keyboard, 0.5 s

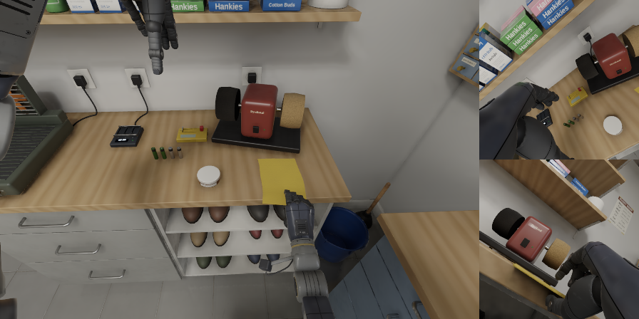R 143 565 404, -3 42 90, -1 -91 42, 13, tips 15 28 125, 15 69 125, 6 44 74, -10 40 66, -21 39 59. L -129 137 405, 0 100 0, 4 0 -100, 96, tips 15 12 123, 21 -106 124, 4 -106 125, -13 -107 122, -28 -104 102. Camera 571, 0 70 72, 100 0 0

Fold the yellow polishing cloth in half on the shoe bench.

R> r5 s3 x11 thumb 0 6 0 index 0 -6 0
